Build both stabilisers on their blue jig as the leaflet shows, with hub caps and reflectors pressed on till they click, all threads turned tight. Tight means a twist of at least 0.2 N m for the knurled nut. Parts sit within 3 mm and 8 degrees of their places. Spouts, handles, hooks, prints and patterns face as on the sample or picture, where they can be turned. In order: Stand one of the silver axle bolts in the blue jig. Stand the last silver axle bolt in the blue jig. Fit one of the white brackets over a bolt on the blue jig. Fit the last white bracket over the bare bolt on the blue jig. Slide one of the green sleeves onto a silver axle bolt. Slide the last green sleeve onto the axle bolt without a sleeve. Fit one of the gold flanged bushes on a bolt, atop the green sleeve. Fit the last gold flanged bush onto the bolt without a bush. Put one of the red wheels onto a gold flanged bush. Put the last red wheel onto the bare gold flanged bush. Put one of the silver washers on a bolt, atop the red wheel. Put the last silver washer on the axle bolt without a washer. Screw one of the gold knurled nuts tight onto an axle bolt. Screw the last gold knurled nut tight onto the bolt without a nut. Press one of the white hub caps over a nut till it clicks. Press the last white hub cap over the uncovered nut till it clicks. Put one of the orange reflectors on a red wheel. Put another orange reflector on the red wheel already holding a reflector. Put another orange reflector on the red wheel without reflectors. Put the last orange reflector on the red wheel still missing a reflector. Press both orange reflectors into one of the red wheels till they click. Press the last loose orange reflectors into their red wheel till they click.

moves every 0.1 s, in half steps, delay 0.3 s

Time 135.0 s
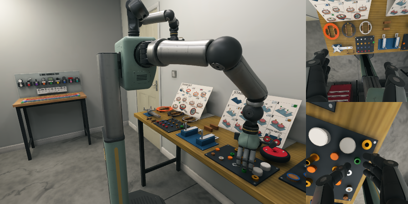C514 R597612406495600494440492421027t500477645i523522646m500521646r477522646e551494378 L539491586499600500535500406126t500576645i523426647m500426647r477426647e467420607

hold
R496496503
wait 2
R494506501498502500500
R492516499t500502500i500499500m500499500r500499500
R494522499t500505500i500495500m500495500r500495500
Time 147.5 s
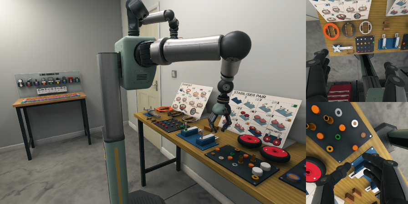C514 R586592455492600501401492513028t500477645i523521646m500523647r477522647e566489393 L539490586499600500535500406126t500576645i523426647m500426647r477426647e467420607

R518498473500536500500
R518498473500534500500
R518498473498534500500
R518498473498536500500e495494493
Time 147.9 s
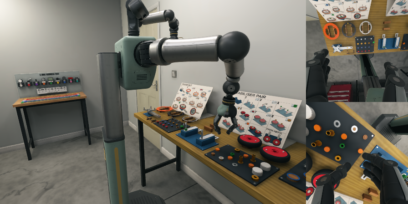C514 R590592449493600503409493540028t500477645i523521646m500523647r477522647e562490389 L539490586499600500535500406126t500576645i523426647m500426647r477426647e467420607

R518498473500536500500
R519510475500536500500
R515530476500534500500
R510530482500522498500
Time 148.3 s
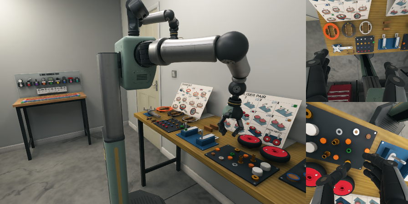C514 R595592443494600504422493563028t500477645i523521646m500523647r477522647e560490386 L539491586499600500535500406126t500576645i523426647m500426647r477426647e467420607

R503512493500508498500
hold
hold
hold
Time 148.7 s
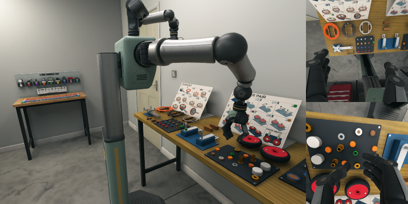C514 R598597438495600505439493579028t500477645i523521646m500523647r477522647e558491385 L539490586499600500535500406126t500576645i523426647m500426647r477426647e467420607

hold
R497496505
hold
R497496505
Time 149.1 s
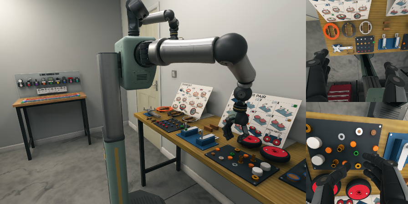C514 R598597438495600505439493579028t500477645i523521646m500523647r477522647e558491385 L539490586499600500535500406126t500576645i523426647m500426647r477426647e467420607

hold
hold
hold
R498538500
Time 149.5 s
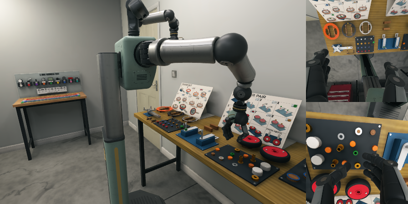C514 R598597438495600505439493579028t500477645i523521646m500523647r477522647e558491385 L539490586499600500535500406126t500576645i523426647m500426647r477426647e467420607

R498576500500502500500
R498572500
R498542500
R498520500
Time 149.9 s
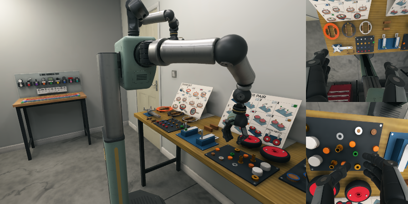C514 R598603438495600505439493579028t500477645i523521646m500523647r477522647e559492386 L539490586500600500535500406126t500576645i523426647m500426647r477426647e467420607

R496508501
hold
hold
R498498500
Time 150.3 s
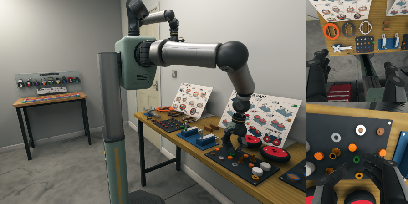C514 R598612438495600505440493580028t500477645i523521646m500523647r477522647e561497389 L539491586499600500535500406126t500576645i523426647m500426647r477426647e467420607

hold
hold
hold
R496508501
R496518501t500502500i500499501m500497500r500498500
